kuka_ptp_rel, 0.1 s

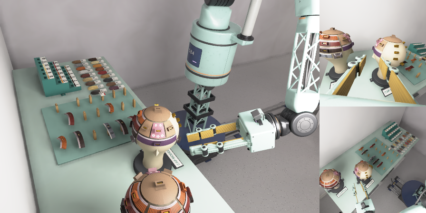R joints -70 67 92 102 -75 -20, 601 639 216, 85 -41 -31, -45 -89 -3, 52. Torso joints 227. Camera 1040 1067 788, -44 -68 -59, -87 49 8

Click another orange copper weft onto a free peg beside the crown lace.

PTP_REL {A1 0.99, A2 -2.66, A3 3.36, A4 -4.11, A5 3.84, A6 1.45}
